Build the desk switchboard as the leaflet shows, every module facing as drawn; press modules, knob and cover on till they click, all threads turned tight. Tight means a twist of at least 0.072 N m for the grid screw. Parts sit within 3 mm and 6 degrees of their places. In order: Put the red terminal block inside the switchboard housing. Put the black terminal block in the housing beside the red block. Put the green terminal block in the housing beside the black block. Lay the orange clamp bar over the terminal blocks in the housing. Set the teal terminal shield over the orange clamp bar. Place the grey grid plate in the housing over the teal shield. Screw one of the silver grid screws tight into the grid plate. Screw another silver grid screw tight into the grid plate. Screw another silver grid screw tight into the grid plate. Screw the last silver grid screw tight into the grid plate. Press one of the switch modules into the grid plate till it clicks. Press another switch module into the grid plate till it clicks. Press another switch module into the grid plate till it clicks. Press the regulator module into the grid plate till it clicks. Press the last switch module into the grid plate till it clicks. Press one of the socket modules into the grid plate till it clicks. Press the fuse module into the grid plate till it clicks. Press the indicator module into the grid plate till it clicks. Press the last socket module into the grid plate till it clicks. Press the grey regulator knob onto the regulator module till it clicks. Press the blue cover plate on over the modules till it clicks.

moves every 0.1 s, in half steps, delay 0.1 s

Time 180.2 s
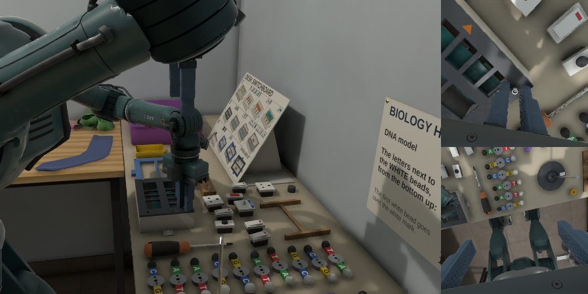C520 R488548420500600500523500403110e493504346 L484629481499600500583501444015e429578530

L500500500501384502500
L500500500501386502500
L500500500500394500500
L500500500502434499500
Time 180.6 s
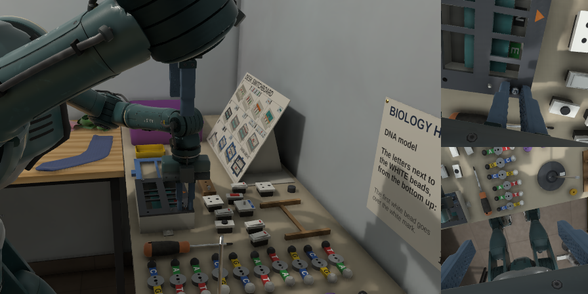C520 R488548420500600500523500403110e493504346 L484629481498600500596502527015e428583528

L500500500500476500500
L500500500500496500500
hold
L500500500500502500485
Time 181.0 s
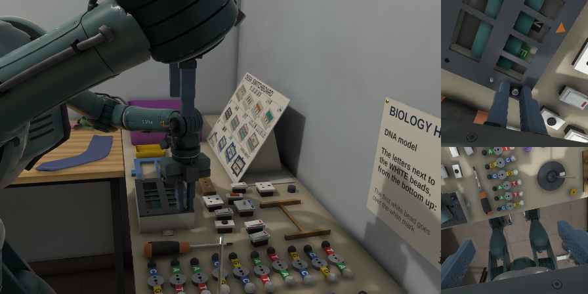C520 R488548420500600500523500403110e493504346 L484630481499600500589501546015e427585527

hold
hold
hold
L499500498500508500500
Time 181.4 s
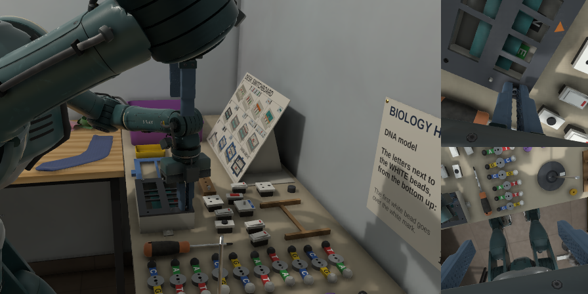C520 R488548420500600500523500403110e493504346 L484629481499600500589501546008e427584527

L498500499500550500500
L498500499500594500500
L498500499500614500500
L498500499500618500500
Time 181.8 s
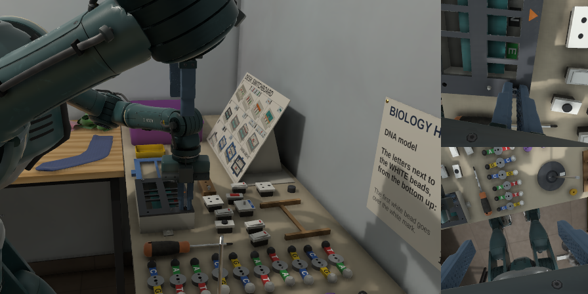C520 R488548420500600500523500403110e493504346 L484629481499600500600501500008e428582528

L498500499500620500500
L498500499500620500500
L498500499500618500500
L498500499500618500500
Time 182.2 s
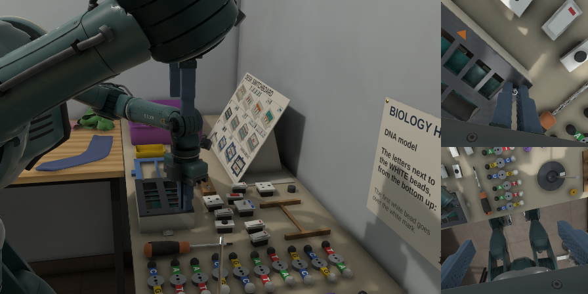C520 R488548420500600500523500403110e493504346 L484629481499600500562501422008e429577530

L498500499500618500500
L498500499500618500500
L498500499498620501500
L498500499499620502500
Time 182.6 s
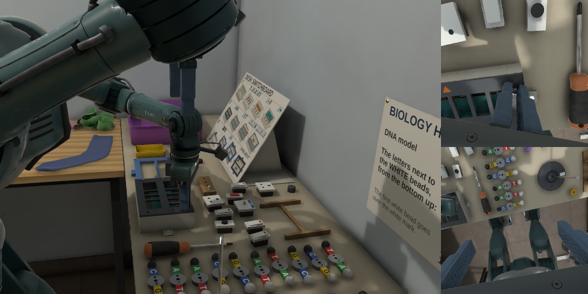C520 R488548420500600500523500403110e493504346 L485629481500600500478500403008e430573532

L498500499500618500500
L498502499500618500500
L498502499498618501500
L498502499499618502500
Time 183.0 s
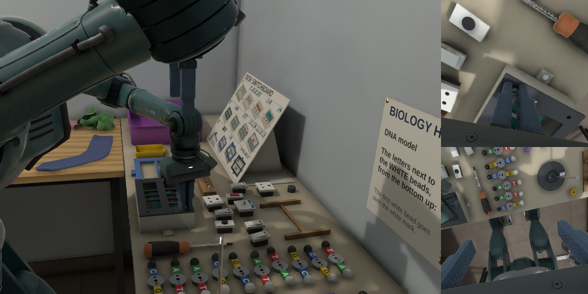C520 R488548420500600500523500403110e493504346 L485629481500600500410500457008e432569533

L495502497501618502500
L495502497500618500500
L495502497498618501500
L495502497499618502500e507480504
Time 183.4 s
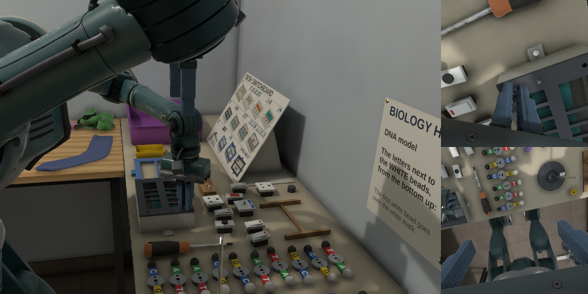C520 R488548420500600500523500403110e493504346 L485629481500600500410500544008e433566534

L495502497499618502500
L495502497499618502500
L496502499499618502500
L496502499499618502500
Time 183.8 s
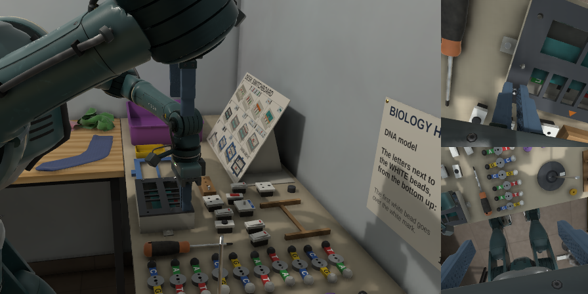C520 R488548420500600500523500403110e493504346 L485629481499600500478500598008e434562535

L496502499500618500500
L494502500500608500500
L494502500501568502500
hold
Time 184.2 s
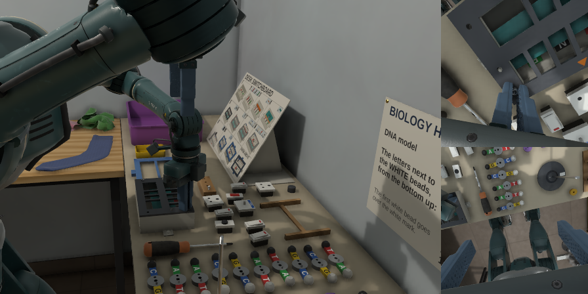C520 R488548420500600500523500403110e493504346 L485629481500600500556500583008e435560535

hold
L496502499499500502500
hold
hold
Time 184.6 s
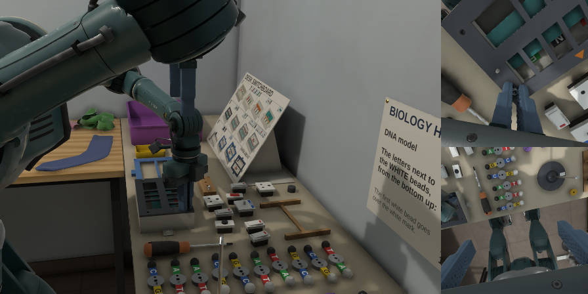C520 R488548420500600500523500403110e493504346 L485629481499600500560501580008e436559535

L494502500501500502510
L494502500501500502507
hold
hold
L500500500500490500500
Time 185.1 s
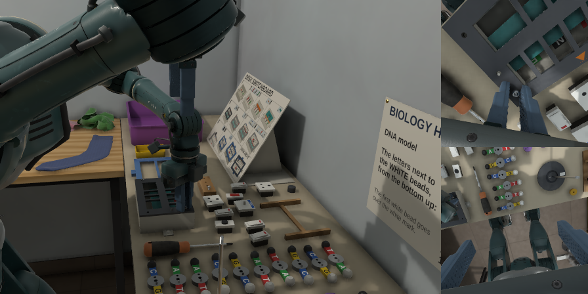C520 R488548420500600500523500403110e493504346 L484630481499600500561501580015e435559535

L500500500500448500500
L500500500500406500500
L502500499500386500500
L502500499500382500500
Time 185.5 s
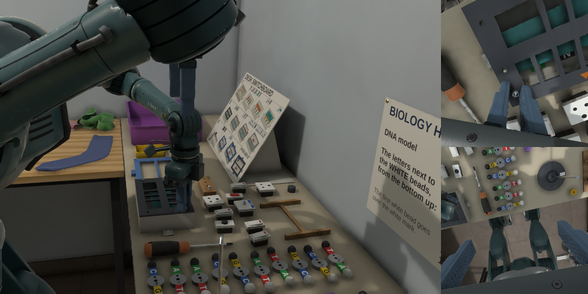C520 R488548420500600500523500403110e493504346 L484629480499600500527501596015e435561535

L500500500501382502500e498506499
L500500500501384502500
L500500500502384499500
L500500500502382499500
